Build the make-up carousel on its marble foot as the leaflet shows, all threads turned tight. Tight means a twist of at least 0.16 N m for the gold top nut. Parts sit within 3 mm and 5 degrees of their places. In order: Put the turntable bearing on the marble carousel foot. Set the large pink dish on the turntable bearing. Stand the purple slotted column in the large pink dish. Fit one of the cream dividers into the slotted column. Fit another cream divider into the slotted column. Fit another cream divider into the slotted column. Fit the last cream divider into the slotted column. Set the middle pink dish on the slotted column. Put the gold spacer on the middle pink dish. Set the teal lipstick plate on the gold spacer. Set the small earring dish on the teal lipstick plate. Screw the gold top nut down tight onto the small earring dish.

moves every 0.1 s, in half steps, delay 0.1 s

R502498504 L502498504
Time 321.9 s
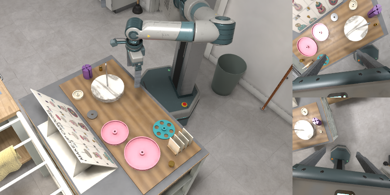C552 R451710581500600500473500596128e446656665 L498735466500600500473500596128e583664467

B501503505
B502511517
B504522534
L505502493 B506533549
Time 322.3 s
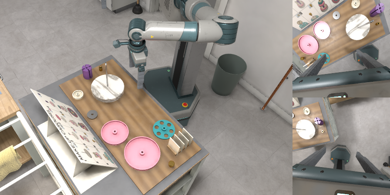C552 R453710576501600500470501595128e445656661 L503734462501600499470501595128e587664465

B508541561
B508545568
B508546570
B507544568
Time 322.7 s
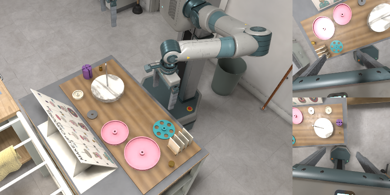C552 R467711535500600501453500588128e443656622 L537735433500600500453500588128e616664454

B507539561
B505531549
B504522533
B502511516
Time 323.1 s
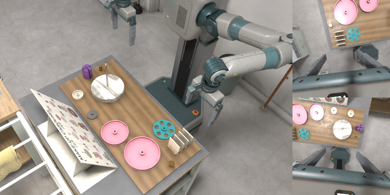C552 R486710504500600501439499580128e448656584 L572735414500600501439499580128e648664448

hold
hold
hold
hold
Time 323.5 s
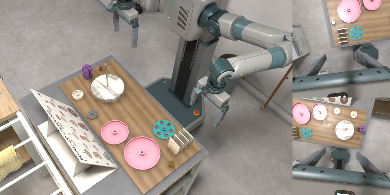C552 R487710503500600500438500579128e450656578 L574734414500600500438500579128e653664447

hold
hold
hold
hold
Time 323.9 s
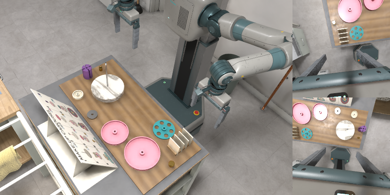C552 R488710501500600501438500579128e450656577 L575735413500600500438500579128e653664447

hold
hold
hold
hold
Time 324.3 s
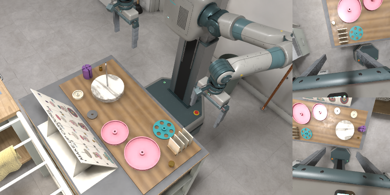C552 R488710502500600500438500579128e450656577 L575735413500600500438500579128e653664447

hold
L502496504
L505496504
L508498502500498500500
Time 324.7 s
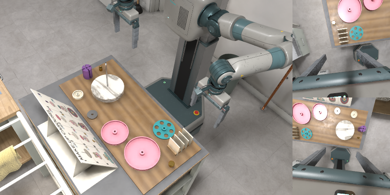C552 R488710502500600500438500579128e450656577 L575735413500600500438500579128e653664447

L513498500
L517500498500496500500e506500503
L519500497498496501500e510500506
L521498498498494501500e513500507
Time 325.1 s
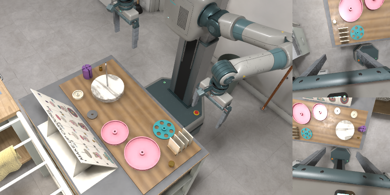C552 R488710502500600500438500579128e450656577 L577735413500600500437500578128e655665447

L524500499498494501500e514506506
R500498504 L527500499500494500500e517508507
L529504498500494500500e517510507
L530504497501492502500e520512508
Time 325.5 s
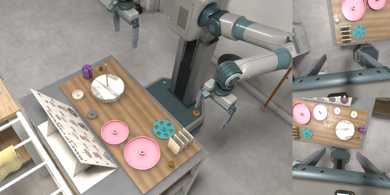C552 R488710502500600500438500579128e450656577 L581735412499600500434500575128e658666449

L532506497501492502500e521510509
L533508498501492502500e523514508
L534510500501492502500e523518508
L534512500501492502500
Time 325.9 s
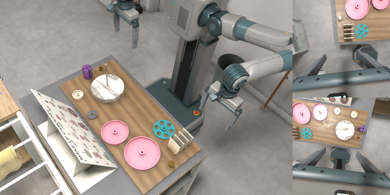C552 R488710502500600500438500579128e450656577 L587737411498600501431498572128e663669451

L532514501501492502500
L530516502501494502500
L529518503503494501500
L527520504503494501500e517530502
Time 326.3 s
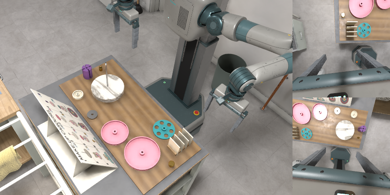C552 R488710502500600500438500579128e450656577 L592740410496600501428496569128e668673452

L525522505504494503500e519538501
L522526507504494503500e518544500
L518528508504494503500e515544499
L514528509504496503500e512544498
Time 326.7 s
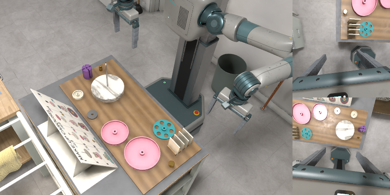C552 R488710502500600500438500579128e450656577 L596744410494600504425493566128e672678454

L509528509504498503500e512550496
L506528511504498503500e509548495
L501528511504498503500e505550493
L497530511504500503500e499548489
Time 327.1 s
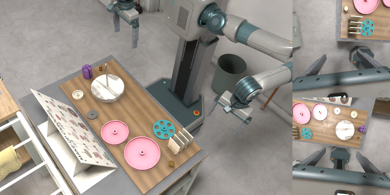C552 R488710502500600500438500579128e450656577 L598750412492600506424490565128e674685454

L492528511504500503500e496546488
L488528511504502503500e492546486
L485524510504502503500e490544485
L481524510503504501500e483538482
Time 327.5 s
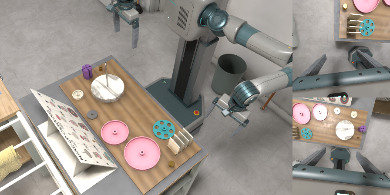C552 R488710502500600500438500579128e450656577 L596755413491599508425488565128e675692453

L479522511503504501500e483534482
L476520510502504499500e481532481
L475516509500506500500e481528481
L475514509500506500500e480524479
